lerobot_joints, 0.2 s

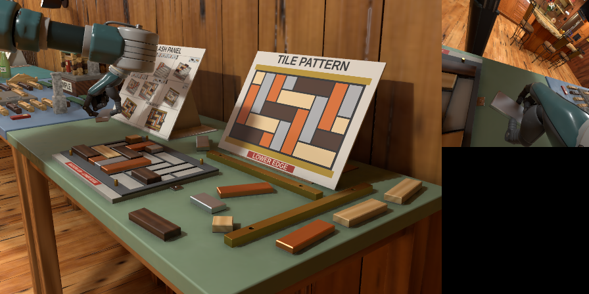R joints 71 51 -80 96 111 -81 -83, 461 -141 923, 3 -4 -100, -55 83 -5, 19, tips 17 23 107, 17 69 108, 7 45 63, -10 43 56, -22 42 51. Torso joints 718. Base. Camera -559 -1092 1232, 84 46 -29, 47 -88 -2
{"j1.pos": 71.0, "j2.pos": 50.8, "j3.pos": -79.5, "j4.pos": 95.7, "j5.pos": 111.2, "j6.pos": -81.5, "j7.pos": -83.1, "grip.pos": 20, "thumb_x.pos": 17.1, "thumb_y.pos": 22.6, "thumb_z.pos": 107.0, "index_x.pos": 17.3, "index_y.pos": 68.8, "index_z.pos": 107.6, "middle_x.pos": 6.6, "middle_y.pos": 44.8, "middle_z.pos": 62.6, "ring_x.pos": -10.1, "ring_y.pos": 42.9, "ring_z.pos": 55.8, "little_x.pos": -21.9, "little_y.pos": 41.7, "little_z.pos": 50.8, "t1.pos": 718.1, "forward.pos": 0.0, "left.pos": 0.0, "turn_left.pos": 0.0}

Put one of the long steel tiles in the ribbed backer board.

{"j1.pos": 70.0, "j2.pos": 57.3, "j3.pos": -78.8, "j4.pos": 101.0, "j5.pos": 109.7, "j6.pos": -77.0, "j7.pos": -75.8, "grip.pos": 4, "thumb_x.pos": 17.8, "thumb_y.pos": 34.9, "thumb_z.pos": 102.8, "index_x.pos": 19.1, "index_y.pos": 56.6, "index_z.pos": 102.8, "middle_x.pos": 6.6, "middle_y.pos": 44.8, "middle_z.pos": 62.5, "ring_x.pos": -10.4, "ring_y.pos": 42.4, "ring_z.pos": 56.0, "little_x.pos": -21.5, "little_y.pos": 41.7, "little_z.pos": 50.7, "t1.pos": 718.2, "forward.pos": 0.0, "left.pos": 0.0, "turn_left.pos": 0.0}
